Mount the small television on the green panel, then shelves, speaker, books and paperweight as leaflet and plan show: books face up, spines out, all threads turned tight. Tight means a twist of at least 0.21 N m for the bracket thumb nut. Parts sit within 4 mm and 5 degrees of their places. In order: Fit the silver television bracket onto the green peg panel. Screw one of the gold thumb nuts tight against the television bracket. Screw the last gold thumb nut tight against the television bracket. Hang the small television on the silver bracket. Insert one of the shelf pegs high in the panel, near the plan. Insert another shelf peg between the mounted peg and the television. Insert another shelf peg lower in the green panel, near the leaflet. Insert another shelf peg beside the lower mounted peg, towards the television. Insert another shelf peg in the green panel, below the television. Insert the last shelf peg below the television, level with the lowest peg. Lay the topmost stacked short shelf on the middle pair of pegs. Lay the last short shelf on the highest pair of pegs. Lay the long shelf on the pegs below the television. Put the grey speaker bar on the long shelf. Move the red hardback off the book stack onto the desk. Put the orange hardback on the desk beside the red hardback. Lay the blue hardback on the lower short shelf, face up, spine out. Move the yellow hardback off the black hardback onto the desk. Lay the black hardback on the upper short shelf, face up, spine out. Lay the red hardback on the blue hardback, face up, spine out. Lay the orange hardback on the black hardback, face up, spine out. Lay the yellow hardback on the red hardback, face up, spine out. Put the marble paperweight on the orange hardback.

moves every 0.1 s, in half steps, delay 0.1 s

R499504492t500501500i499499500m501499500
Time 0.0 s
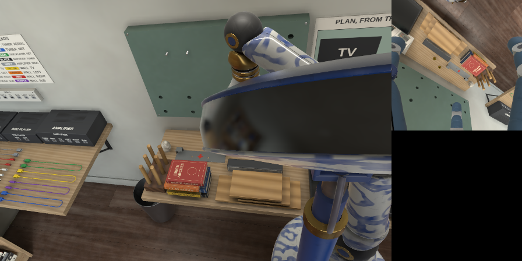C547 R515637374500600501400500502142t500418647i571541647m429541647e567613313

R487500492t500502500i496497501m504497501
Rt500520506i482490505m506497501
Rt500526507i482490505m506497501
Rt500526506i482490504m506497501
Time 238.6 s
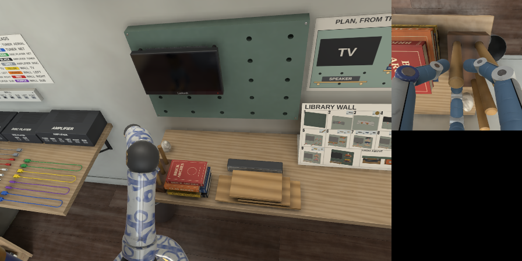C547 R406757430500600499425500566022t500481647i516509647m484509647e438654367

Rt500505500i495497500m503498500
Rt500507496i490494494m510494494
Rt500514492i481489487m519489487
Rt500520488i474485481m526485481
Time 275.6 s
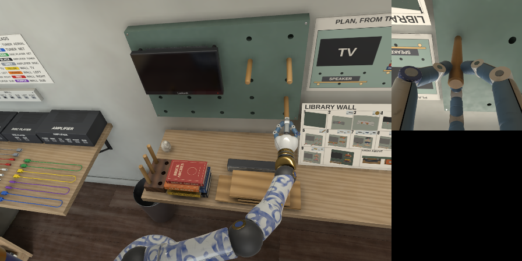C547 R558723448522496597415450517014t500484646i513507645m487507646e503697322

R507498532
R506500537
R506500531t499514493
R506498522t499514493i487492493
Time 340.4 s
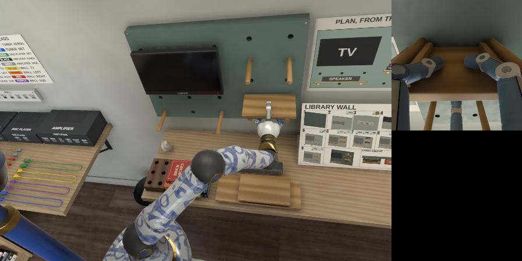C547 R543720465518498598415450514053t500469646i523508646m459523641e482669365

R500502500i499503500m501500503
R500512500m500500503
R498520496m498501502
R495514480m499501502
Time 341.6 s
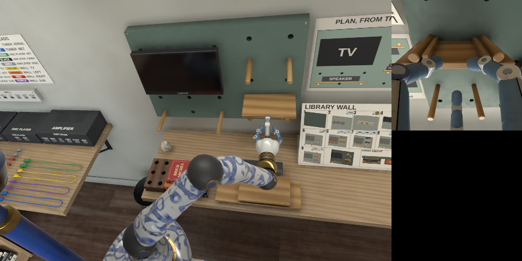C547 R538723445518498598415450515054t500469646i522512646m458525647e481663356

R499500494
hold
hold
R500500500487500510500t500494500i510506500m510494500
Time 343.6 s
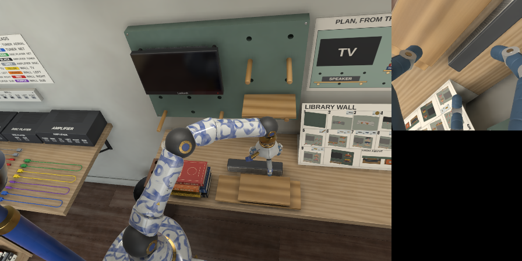C547 R534756426501600509501491600103t500440647i551530647m448530647e462666387

R495536498461522505500e507592557
R497528499467518505500e511582537
R496522502475514503500
hold
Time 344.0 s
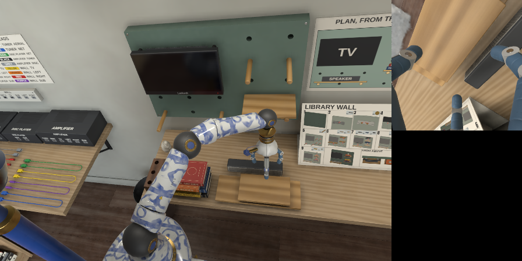C547 R533762425497598481517519597103t500440647i551530647m448530647e463685400

R499506498496502502500
hold
hold
R497524504
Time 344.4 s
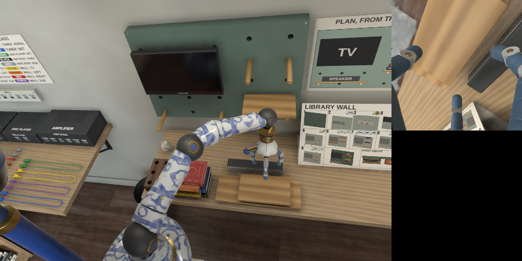C547 R533764425495597478519522596103t500440647i551530647m448530647e465690401

R495550504
R494568507500502500500
R496570506
R497564504
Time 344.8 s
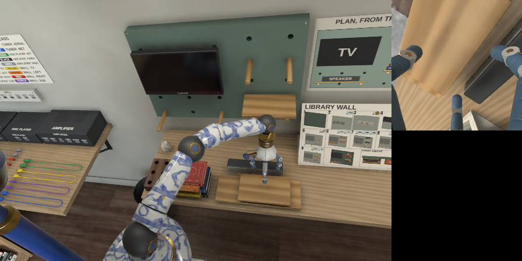C547 R532775426495597478519523595103t500440647i551530647m448530647e465694403

R497554499
R496536482
R492516464
R489504452
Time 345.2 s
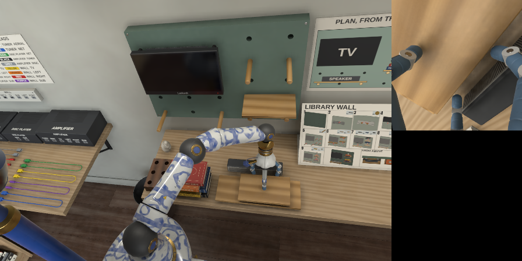C547 R531785423495597478519522595104t500440647i551530647m448530647e465699404

R487500449500498500500
R489500452
R490498460m499499500
R495496480
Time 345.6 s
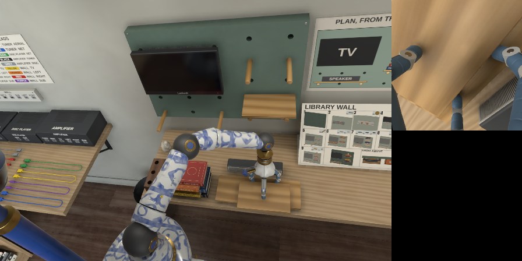C547 R529785413496598479519522596104t500440647i552530647m448531647e461693405

R501492497
R502486504e502492495
R500480500e499486494
R499472498e496484495
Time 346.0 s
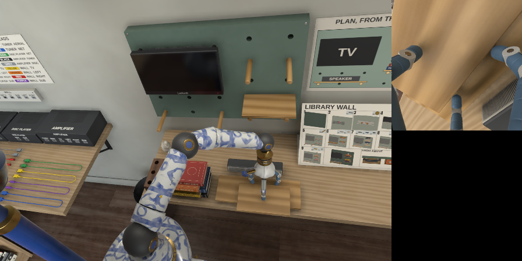C547 R529783412496598478519522596104t500440647i552530647m448530647e460690404

R500470500e496484495
R500480500
hold
hold
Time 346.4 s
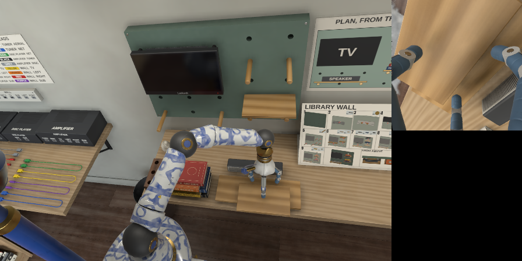C547 R529778412496598478519522596104t500440647i552530647m448530647e459687403

hold
R496494478513492499500t500506500i495497500m504498500
R491490453530482497500t500511500i491495500m509495500
R485486436544474495500t500511500i490494500m510495500
R483488426549470492500t500507500i490494500m510494500
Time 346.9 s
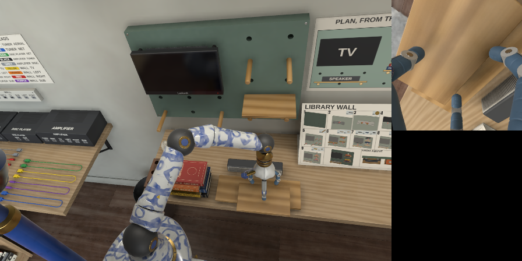C547 R528778407498599488513512598095t500445647i548528647m451528647e458679400

R483490422554468488500t500504500i490494500m510494500
R483492422555466485500t500503500i490494500m510494500
R486496423553466482500t500508500i496497500m509495500
R486500429554468479500t500511500i495497500m505498500
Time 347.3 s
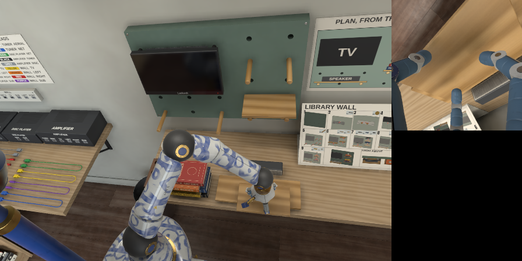C547 R525775392505596527489473596072t500453647i536521647m463521647e464658376

R489504434554470474500t500503500i495498499m504498499
R493508437555472472500t500511497i482490495m516491495
R494514445555474467500t500501500i499499500m501499500
R497516451556478465500t500511498i490494497m510494497
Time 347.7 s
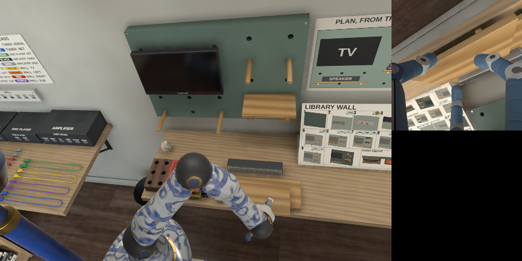C547 R523776378511577563461445574053t500462646i528516646m471517646e477657351

R498520459555480463500t500498501i508504502m493504502
R498524468555482461500
R498528477551486463500
R498528486547490464500
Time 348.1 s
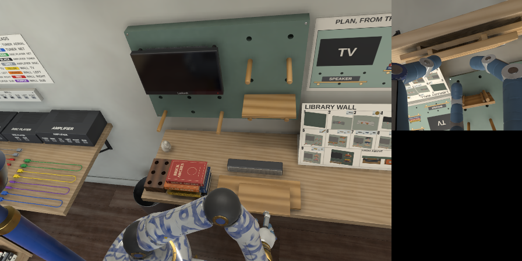C547 R523779370516543589435437542050t500466646i528516646m472516646e493675332

R499526494540494468500
R500522500534498473500
R499518503526500479500
R499514503519500484500
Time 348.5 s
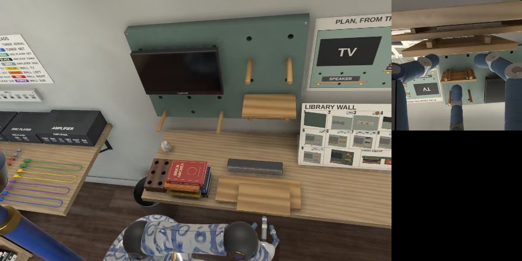C547 R523783368518511598419445521056t500464646i531517646m469518646e500697319

R501508502512500492500
hold
R498500501500500500500
hold
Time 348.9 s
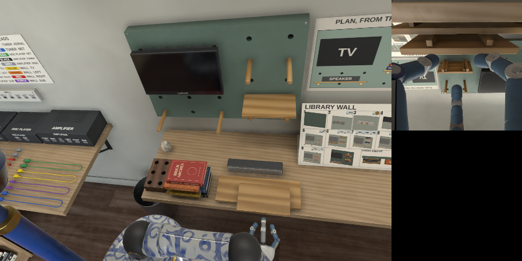C547 R523785369518500598415450516056t500464646i531517646m469518646e501705317

R500502504
R499510522
R501518544
R504516560
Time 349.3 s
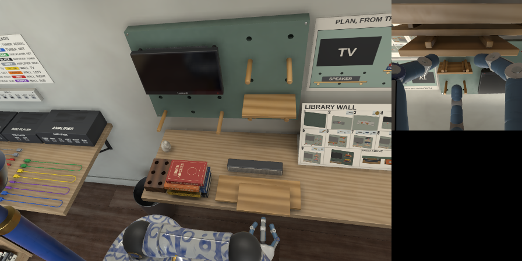C547 R523786371518500598415450516056t500464646i531517646m469518646e502705318

R506512564
R507508561
R508502554
R508494540
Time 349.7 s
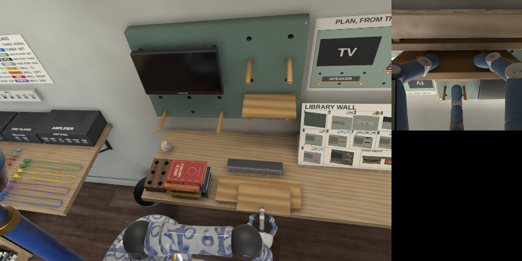C547 R524789384518500598415450515056t500464646i531517646m469518646e503708324

R506490526
R501490513
R500496504
Ri500501500
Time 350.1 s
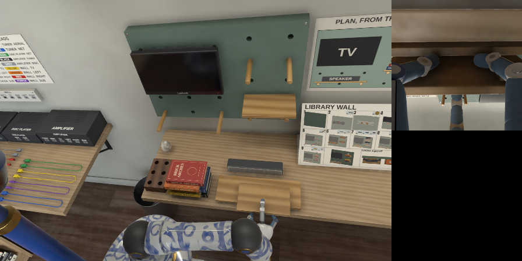C547 R525787390518500598415450516056t500464646i531517646m469518646e503706328

Ri499501500
Rt500509500i501502500m509495500
Rt500510500m507496502
Rm516491494
Rt500504500i496498500m516491493
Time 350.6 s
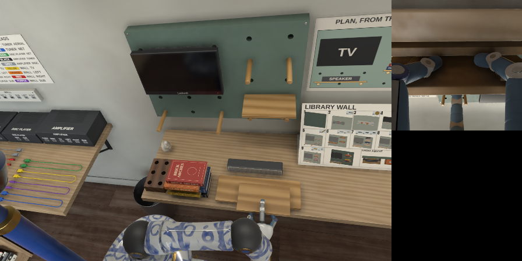C547 R525788390518500598415450516048t500470646i532518646m474515647e503706328

Rt500503500i490495500m515491493
Rt500504500m514492491
Rt500504500m514492490
R500498500499500498500t500505499i497498500m514492490
